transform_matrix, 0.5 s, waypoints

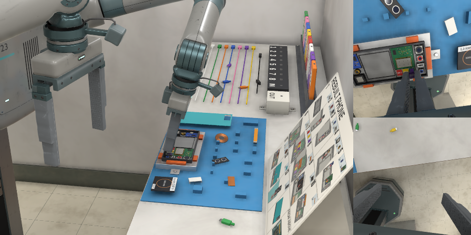R 524 -323 314, 0 0 -100, 0 -100 0, 128. L 459 155 48, -22 -6 -97, 28 -96 0, 12. Base. Camera 1047 -1011 768, -39 81 -44, 90 43 -1
right matrix: 1.000 -0.001 -0.003 0.524 -0.001 -1.000 -0.001 -0.323 -0.003 0.001 -1.000 0.314; gripper: 0.128
left matrix: 0.935 0.279 -0.218 0.459 0.272 -0.960 -0.061 0.155 -0.227 -0.002 -0.974 0.048; gripper: 0.012
base: 0.000 0.000 0.000

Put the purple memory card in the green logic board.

right matrix: 1.000 -0.001 -0.002 0.523 -0.001 -1.000 0.000 -0.324 -0.002 0.000 -1.000 0.314
left matrix: 0.935 0.279 -0.217 0.460 0.272 -0.960 -0.062 0.155 -0.226 -0.001 -0.974 0.040; gripper: 0.010
